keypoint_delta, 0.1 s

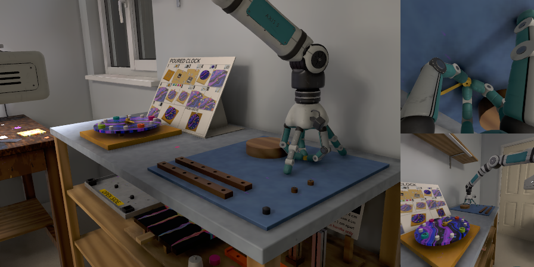R 257 286 814, 1 100 0, -56 0 83, 11, tips 0 -13 132, 106 -34 135, 8 11 132, -8 11 132, -105 -34 136. Base. Camera 295, -1 24 97, 100 4 0

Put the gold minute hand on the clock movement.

R497482502492501509504501490t500503498i494502505m498498499r501498499l506501504
